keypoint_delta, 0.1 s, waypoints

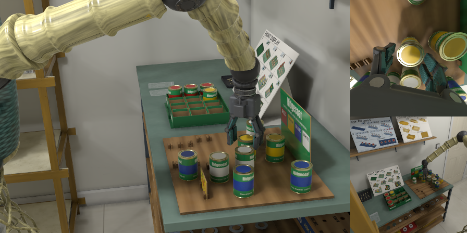R 181 641 1370, 0 100 0, 87 0 -50, 71. Base. Camera 1574, -2 37 93, 100 5 0

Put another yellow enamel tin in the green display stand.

R500500499525500489476500515 B500500499
